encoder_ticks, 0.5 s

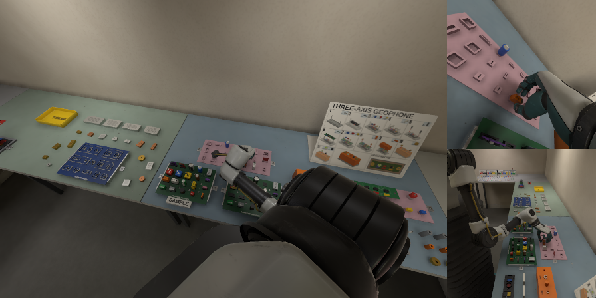R joints -10 20 99 -19 -77 60, 339 -441 35, -12 -13 -98, 57 -82 4, 23, tips 15 28 124, 24 66 125, 6 66 125, -10 40 66, -21 39 60. Torso joints 445. Base. Head -41 52. Camera 47 -54 737, 47 -41 -78, -66 -75 0
1933,2276,3180,1828,1175,2731,23,15,28,124,24,66,125,6,66,125,-10,40,66,-21,39,60,445,0,0,2048,1579,2634

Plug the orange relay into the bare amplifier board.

1935,2271,3165,1822,1189,2735,8,15,36,124,24,58,125,6,57,125,-10,40,66,-21,39,59,445,0,0,2048,1579,2634
